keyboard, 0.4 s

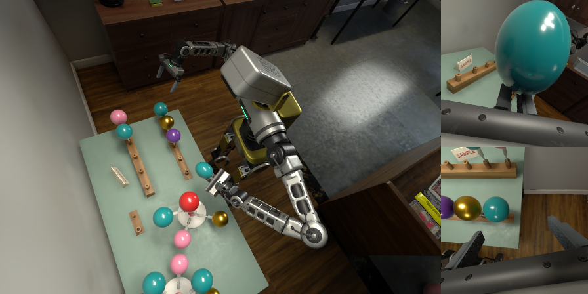R -146 948 826, -40 84 -37, -68 -1 73, 110. L 60 904 325, -75 21 62, 59 -20 78, 10. Base. Camera 1207, 14 89 44, 99 -16 0

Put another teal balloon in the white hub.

L> d32 r65 s64 i9 q5 l6 x10
